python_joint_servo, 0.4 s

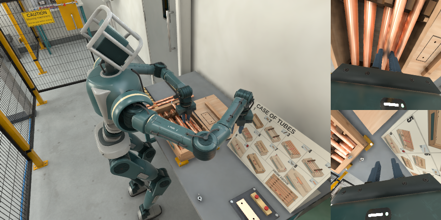R joints 81 60 -76 88 85 -96 -35, 492 -366 183, -1 0 -100, 89 -46 -1, 30. L joints 72 0 -88 90 -108 92 -1, 365 -91 86, 0 0 -100, 100 0 0, 18. Torso joints 391. Base. Camera -55 -860 941, 27 70 -66, 90 -42 -8
right.servo_j([1.410, 1.044, -1.331, 1.544, 1.492, -1.683, -0.610])
right.gripper.move(0.030)
left.servo_j([1.249, 0.001, -1.530, 1.578, -1.892, 1.606, -0.012])
left.gripper.move(0.018)
torso.move(0.391)
base.move(0.000, 0.000, 0.000)

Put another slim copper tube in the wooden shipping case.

left.servo_j([1.232, -0.003, -1.551, 1.562, -1.909, 1.589, -0.016])
left.gripper.move(0.033)
